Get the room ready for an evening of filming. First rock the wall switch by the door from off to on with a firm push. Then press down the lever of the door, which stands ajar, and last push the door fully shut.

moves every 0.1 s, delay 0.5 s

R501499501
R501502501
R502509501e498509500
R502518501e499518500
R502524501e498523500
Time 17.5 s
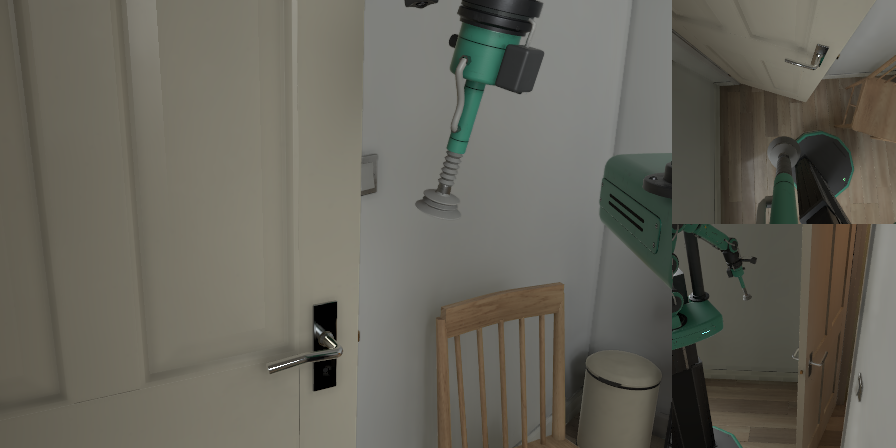C515 R524538402480597513567504574040e604425402

R501525501e497523500
R501522501e498522500
R502518501e501521500
R502510501e503517501
hold
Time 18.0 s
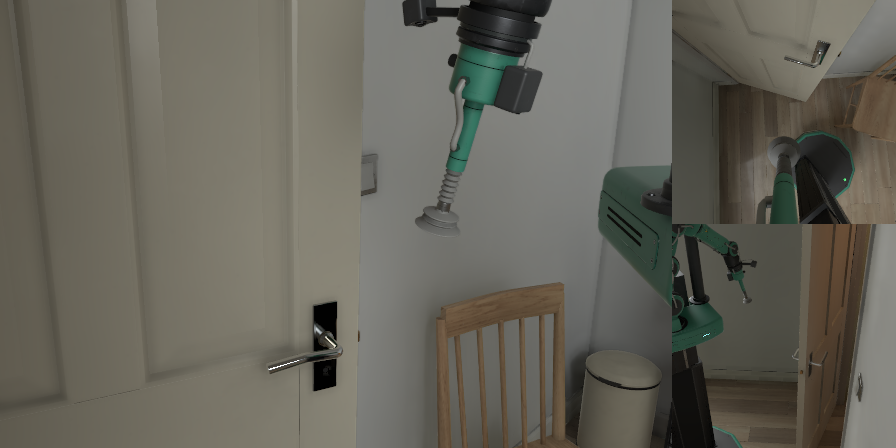C515 R524545402480597513567503574040e603431402

hold
R501500501
hold
hold
R502500510501500502500
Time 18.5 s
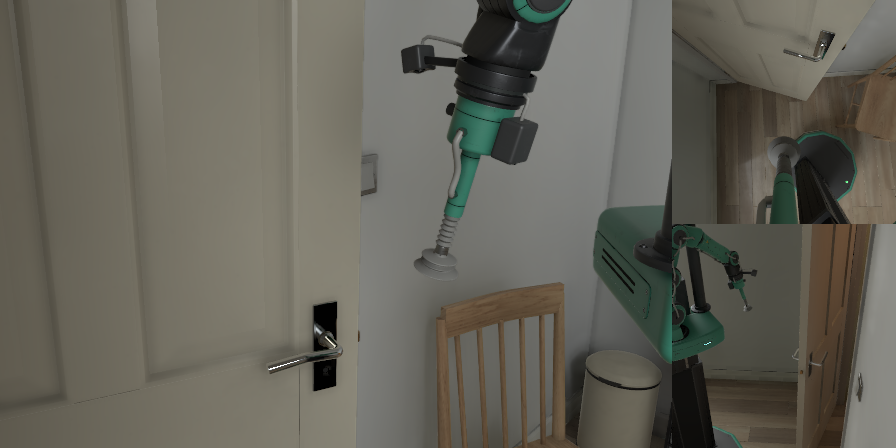C515 R524552402480597514567503574040e604440402

R502500520502500503500
R503500531503499505500
R503500541504499508500
R504501550505499509500
R504501555506499509500
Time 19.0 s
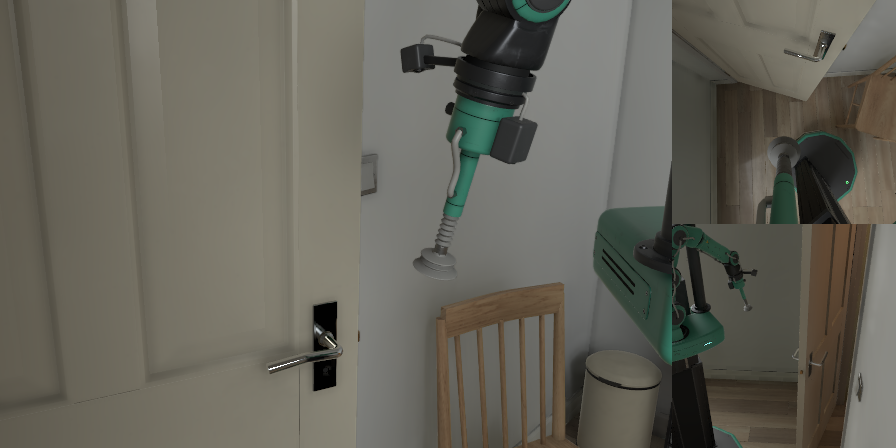C515 R524553404479597514567504574040e604440403

R503502558506499509500
R503501557506500509500
R503501557506500508500
R502501557506499508500
R502502558506499507500
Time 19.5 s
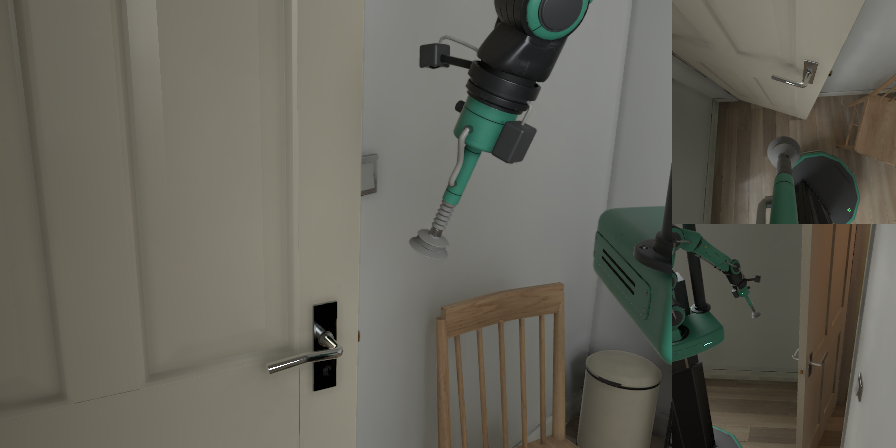C515 R525553426466592520565507576040e610439406

R502502558506500507500
R502501559506500507500
R503500559505500506500
R502500560505500506500
R501501560506500506500
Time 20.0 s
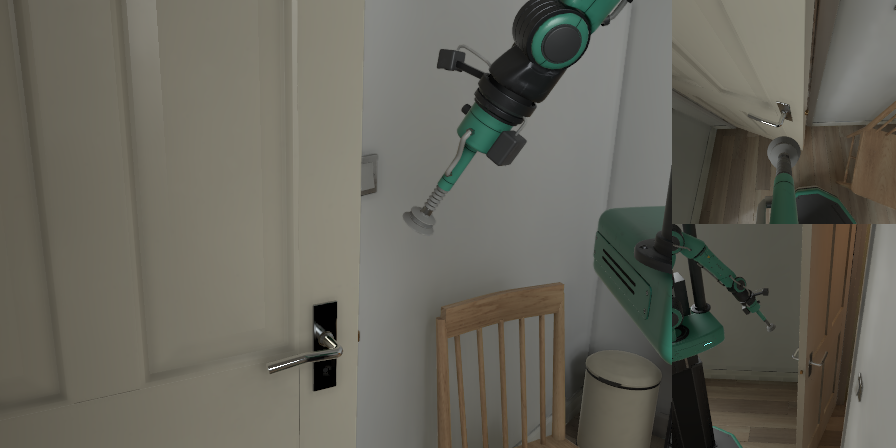C515 R526555456453584528562509578040e608440412

R501502558506500505500
R501502557506500504500
R500503558505500504500
R500504558505501504500
R500504557506501504500
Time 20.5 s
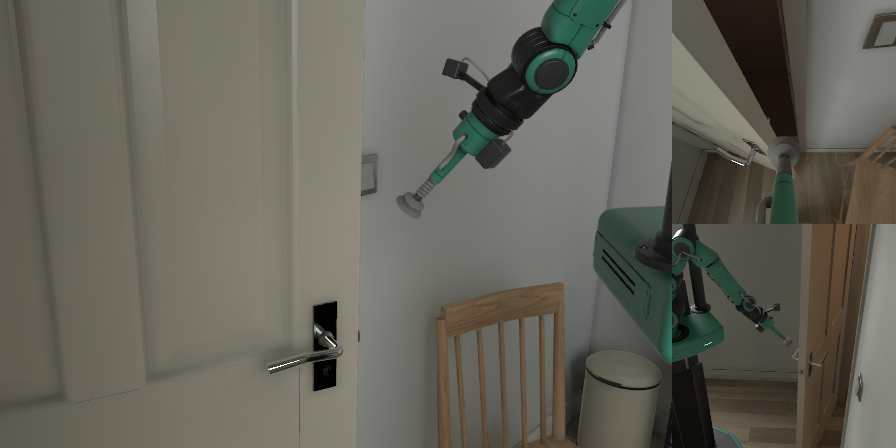C515 R527557487444575535561509579040e602444427

R500504556506501504500
R499505556506501504500
R499505557506501504500
R499505556505501503500
R499505554505501503500
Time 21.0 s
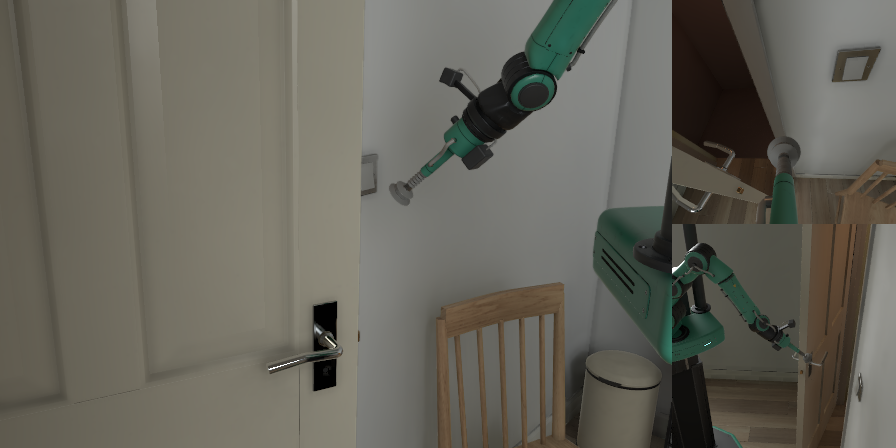C515 R526560518439568541560506580040e598454444

R499505549506501503500
R500504540505501503500
R500502529504500503500
R500500520503500502500
R500500509
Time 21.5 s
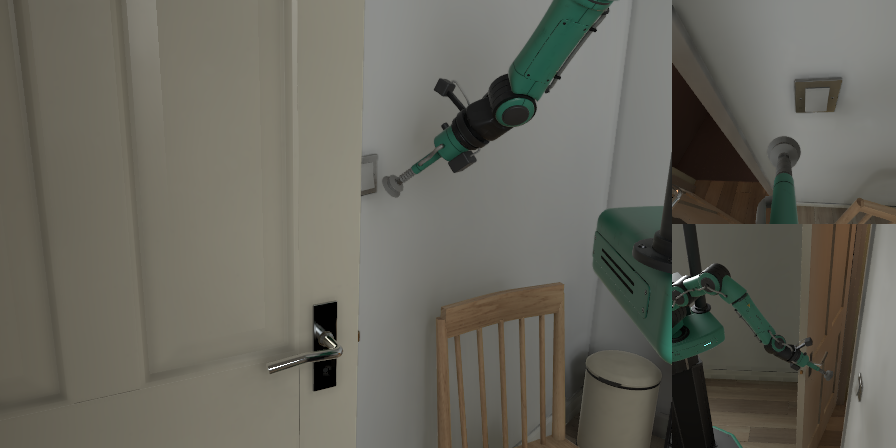C515 R526564548435560547561503580040e596469462

R501499502
hold
hold
hold
hold
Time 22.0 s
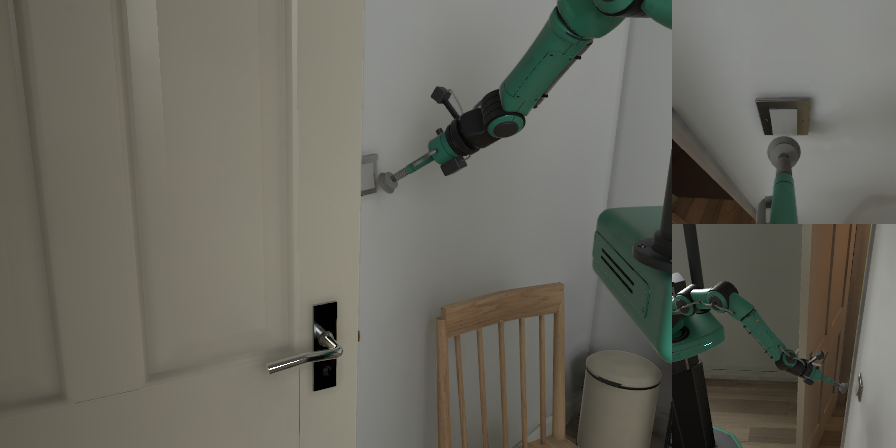C515 R525566563433555550560500580040e596479469

R501498498
R502498497
hold
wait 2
R495504502
R490509505
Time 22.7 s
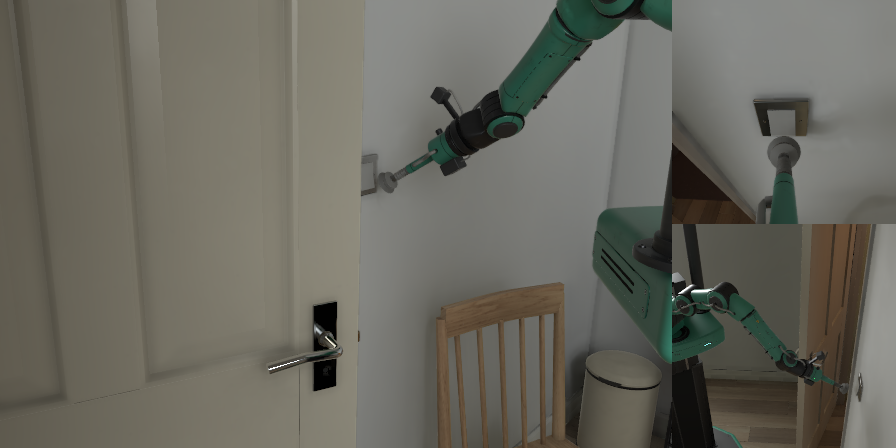C515 R525566563434555551561500579040e596479469

R486513507500501500500
R485512508
R487511508
R489509508
R489507508
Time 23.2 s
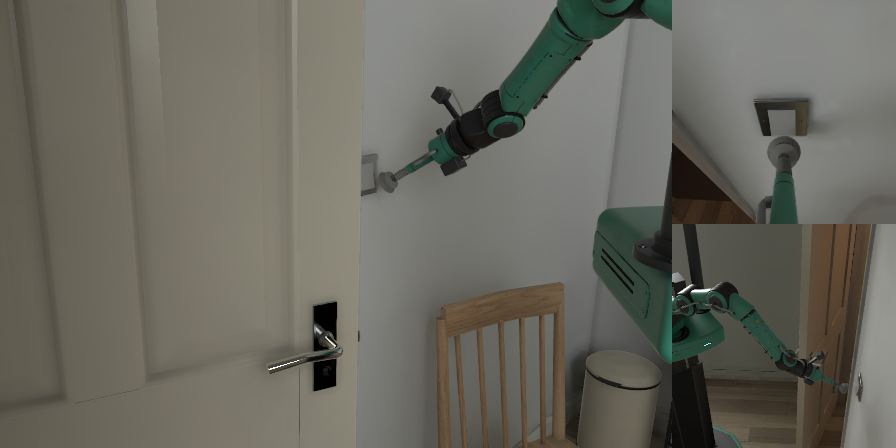C515 R524567563434555551561500579040e595482470

R489507508
R490504508
R491501507
hold
R496496503
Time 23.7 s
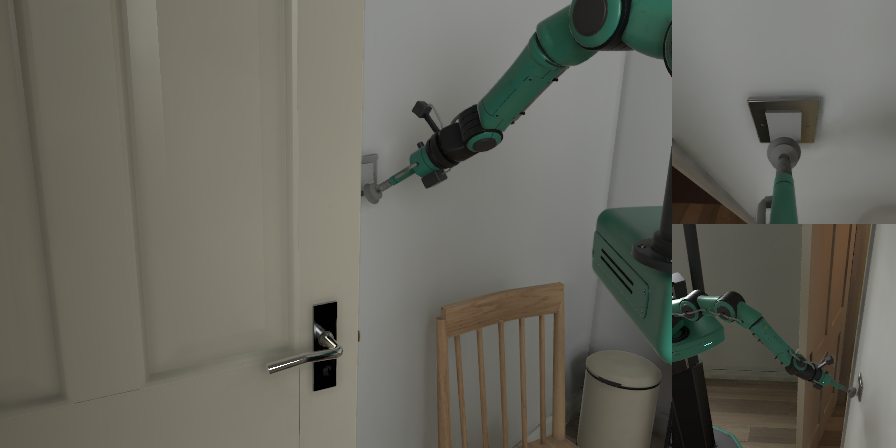C515 R517574568434555551561500579040e590492473

hold
R496496502
R497496501
R500495495499499499500
R504495486498497499500
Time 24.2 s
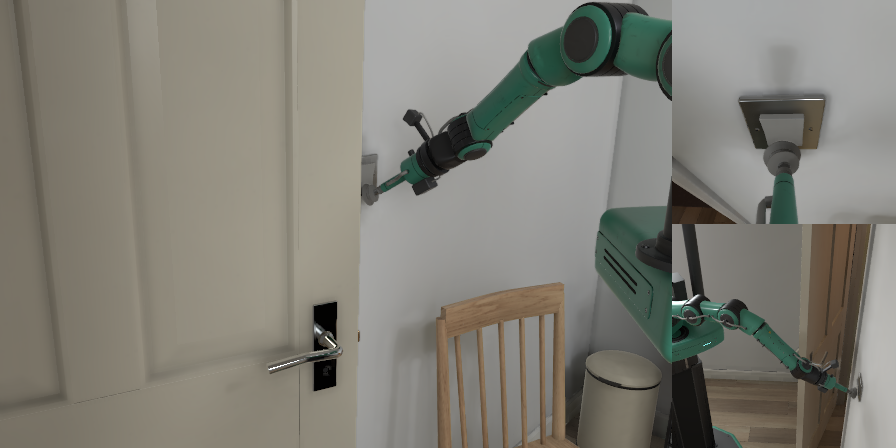C515 R514577570434555551561500579040e589498474

R511495474497496499500
R518497463495495499500
R522498454495494499500
R523499448495493499500
R522500446495493499500
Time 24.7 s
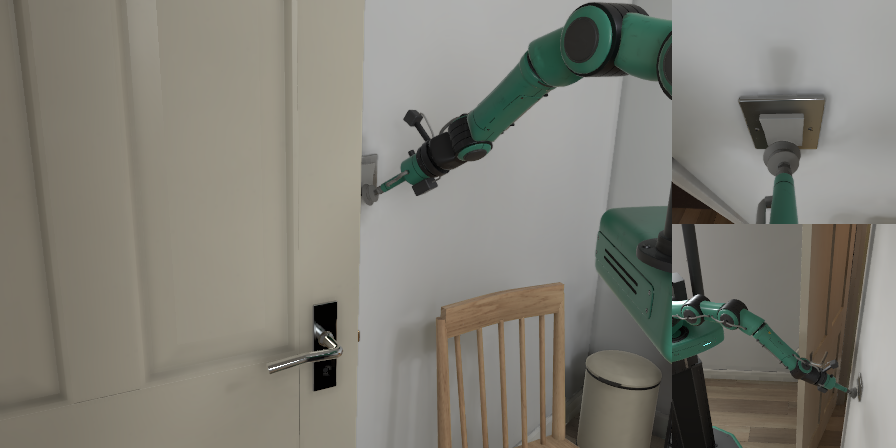C515 R514577570434555551561501579040e590495474

R520502445495493499500
R518503445495493499500
R515503445496493499500
R513503445496493499500
R511504444496494500500
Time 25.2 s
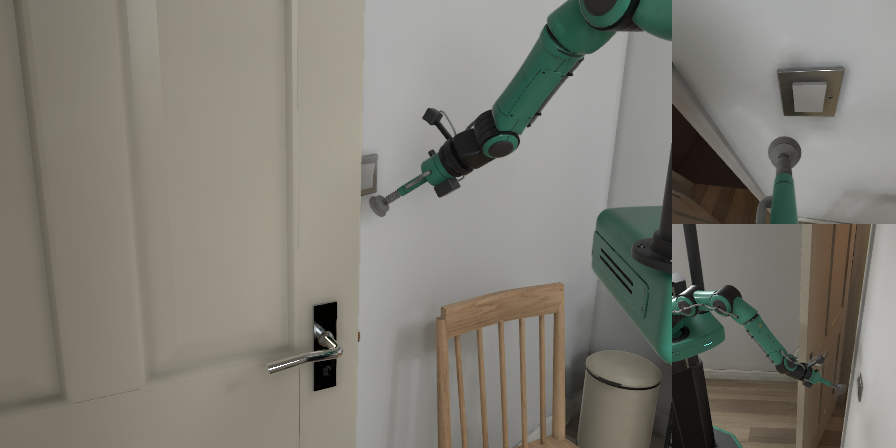C515 R523576549430559540553506585040e595478468

R508505444496494500500
R505505444496494500500
R502505444497494500500
R499505445497494500500
R495506445497494500500
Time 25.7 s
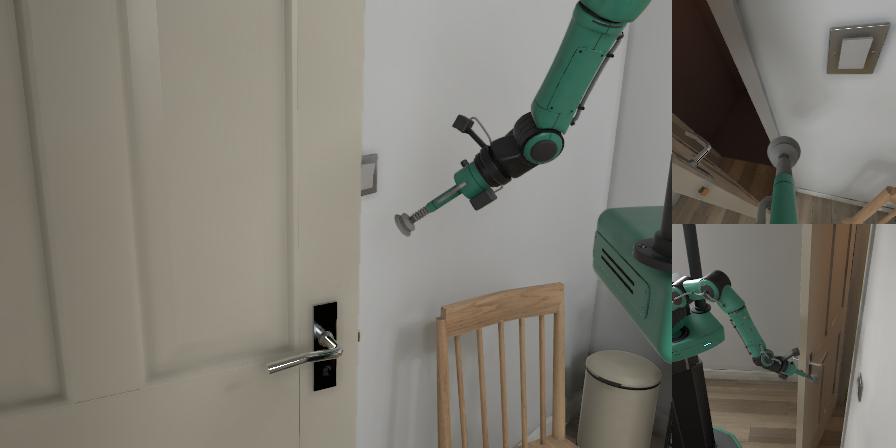C515 R531577520427562528543511589040e599467459

R491505446497495500500
R486506446497495501500
R481505448498495501500
R475505452498496501500
R470505457498496501500
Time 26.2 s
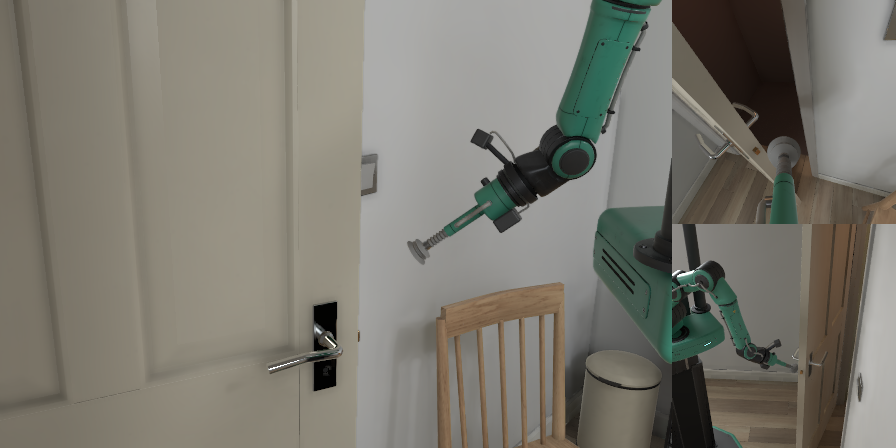C515 R532580491425563517534516592040e598463451

R464505461499497501500
R459504465500497502500
R455503471
R454502477500498501500
R458501484500499502500
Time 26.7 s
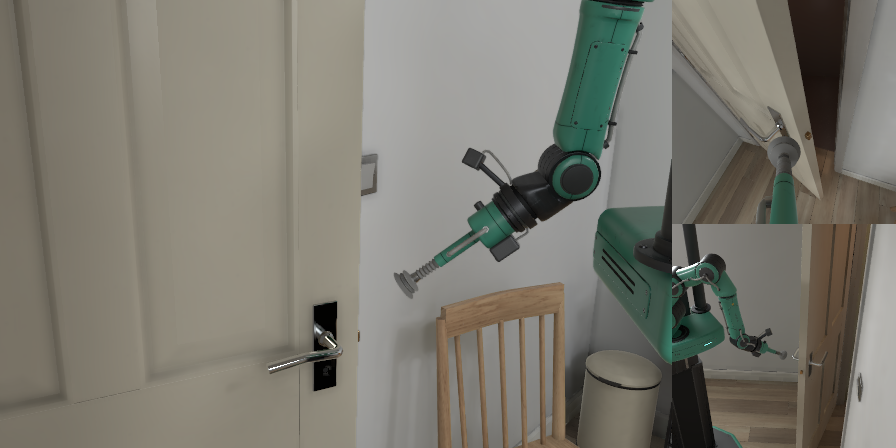C515 R521583464423563509527520594040e587463442

R464501489
R474500494
R482499497
R492499499
hold
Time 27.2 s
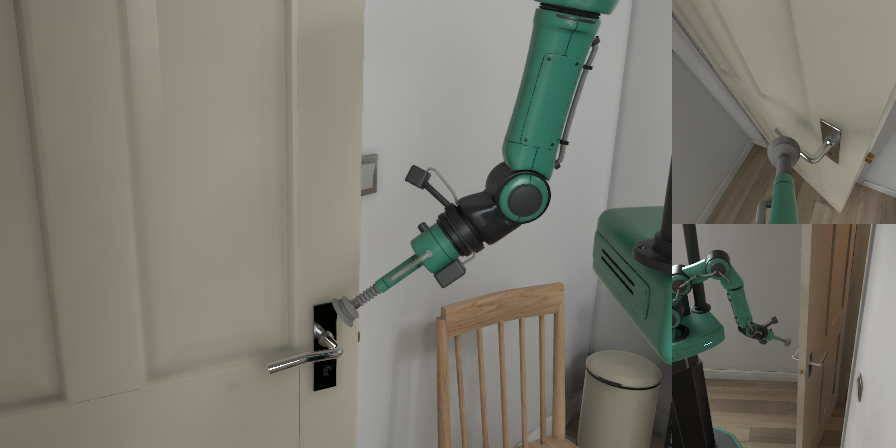C515 R498586449422562505523520595040e574468431

R501499500
hold
hold
hold
R502500501
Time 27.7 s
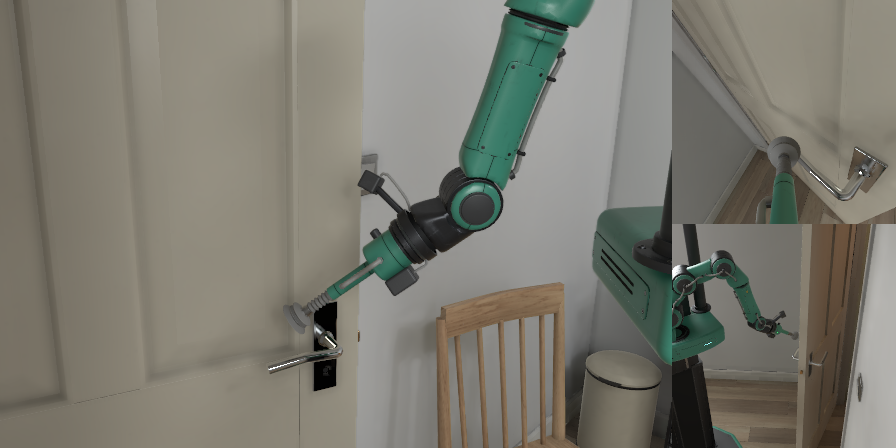C515 R487586446421561505523521595040e570470429

R502500502
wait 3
R497506502
R494513504
R491519506
R490520507
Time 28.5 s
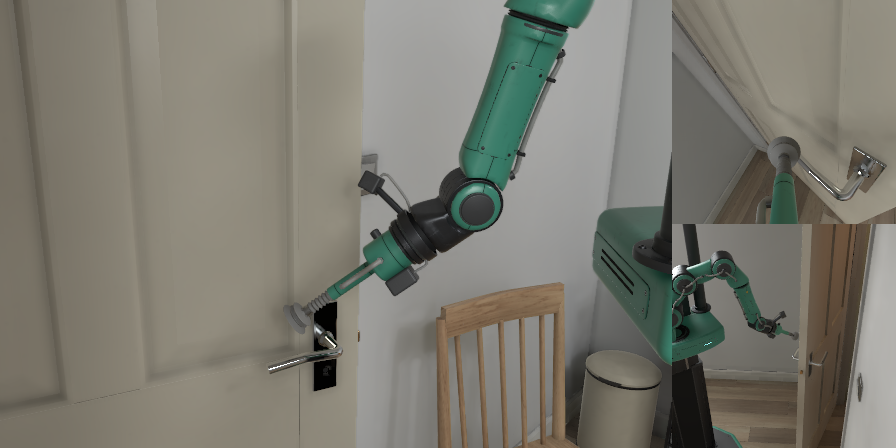C515 R487586447421561505523521595040e570471429

R492519505
R494516502
R494517499
R494518498
R498521498
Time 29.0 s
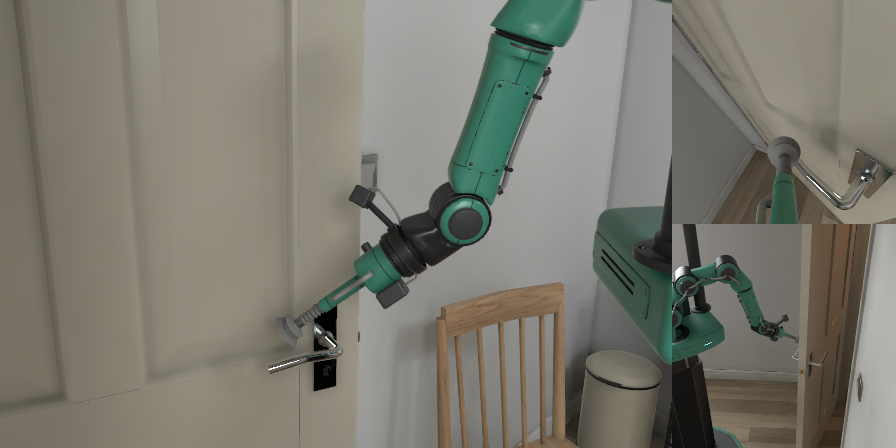C515 R484592448421561505522521595040e567475431

R503524499500500500500
R507524500
R510524501
R513523501
R515522502
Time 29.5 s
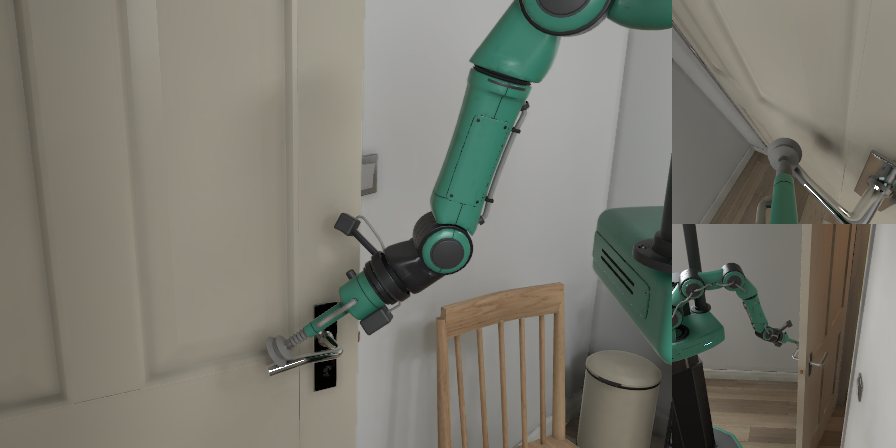C515 R479603449421560505522521595040e561487433

R516520503
R515517502
R511512502
R509508501
hold
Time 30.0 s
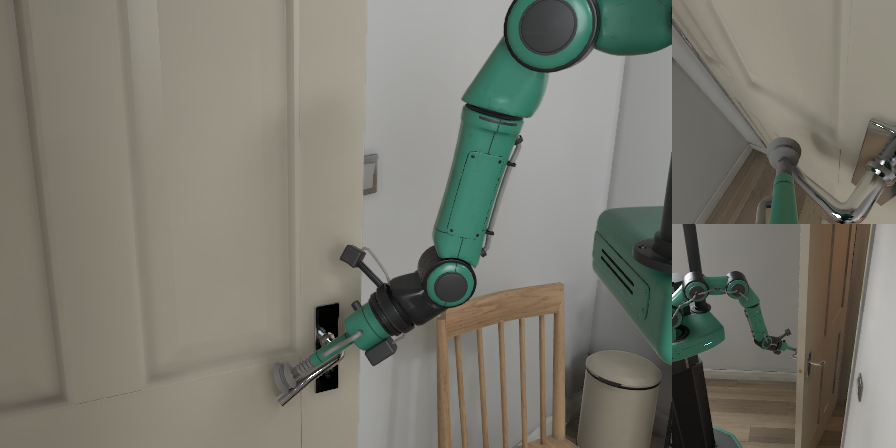C515 R482613450420560506522520595040e559496435

hold
R506508507
R502508515499501499500
R497508526499503499500
R494508533500503500500
R491507536500503500500
